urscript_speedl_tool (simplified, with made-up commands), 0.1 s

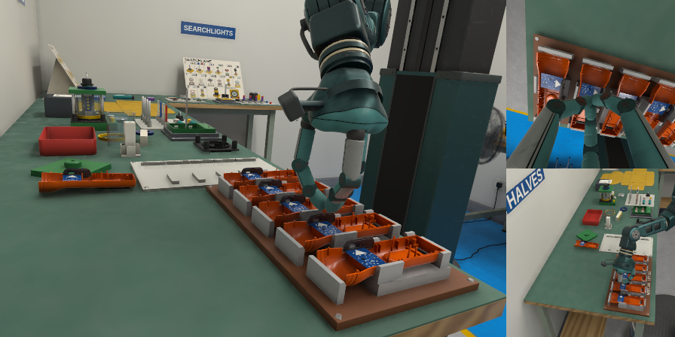R 110 154 426, 0 100 0, -17 0 99, 0, tips 0 -5 150, 8 5 151, -8 5 151. Base. Camera 225, 2 27 96, 100 -8 0

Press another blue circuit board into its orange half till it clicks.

speedl(in_tool([-0.005, 0.003, 0.056, 0.00, 0.00, 0.00]), a=5)
rq_move(255)
set_thumb([0.000, 0.000, 0.000])
set_index([0.000, 0.000, 0.000])
set_middle([0.000, 0.000, 0.000])
set_base([0.000, 0.000, 0.00])
